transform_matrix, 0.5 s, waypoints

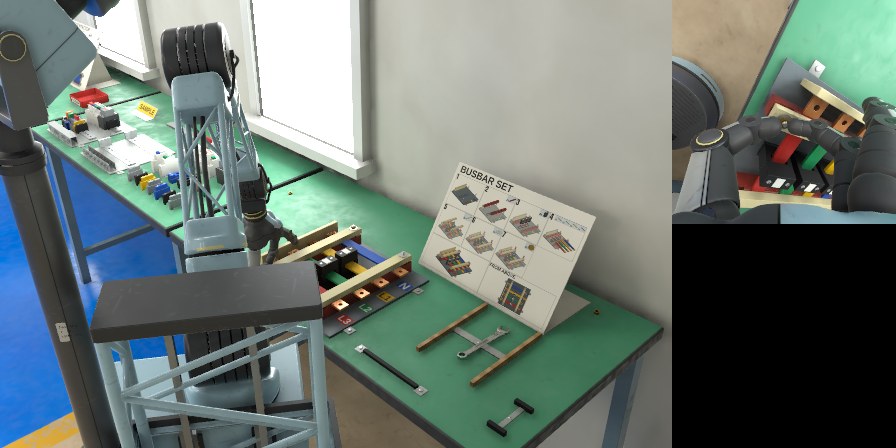R 675 -72 69, 18 -9 -98, 86 -47 20, 7, tips 0 -15 157, 30 107 170, 0 15 160, -30 109 169. Base. Camera -883 -93 1066, 86 -9 -49, -13 -99 -4
matrix: 0.483 0.857 0.178 0.675 0.875 -0.474 -0.094 -0.072 0.004 0.201 -0.980 0.069; gripper: 0.007; thumb: 0.000 -0.015 0.157; index: 0.030 0.107 0.170; middle: 0.000 0.015 0.160; ring: -0.030 0.109 0.169
base: 0.000 0.000 0.000

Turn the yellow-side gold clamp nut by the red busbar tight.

matrix: 0.953 0.299 0.053 0.673 0.304 -0.932 -0.196 -0.072 -0.009 0.203 -0.979 0.067; gripper: 0.000; thumb: 0.000 -0.006 0.152; index: 0.030 0.102 0.172; middle: 0.000 -0.007 0.147; ring: -0.030 0.102 0.173
